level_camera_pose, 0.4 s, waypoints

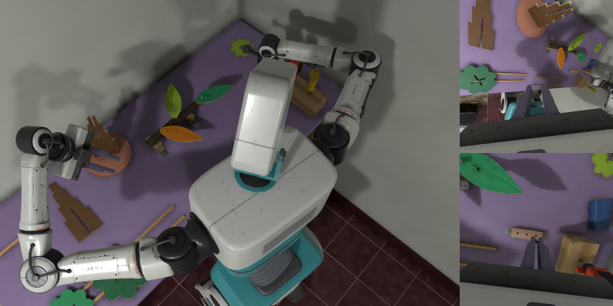R 144 1352 1006, 0 100 0, 68 0 74, 8. L -306 1110 589, 46 86 23, 30 -39 87, 24. Base. Camera 1422, 1 87 49, 100 -2 0
R536838501500600500568500574008 L424778397546586523530461587024 B500500500

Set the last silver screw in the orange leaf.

R504828488500600500568500574000 L424778397545586523530461587024
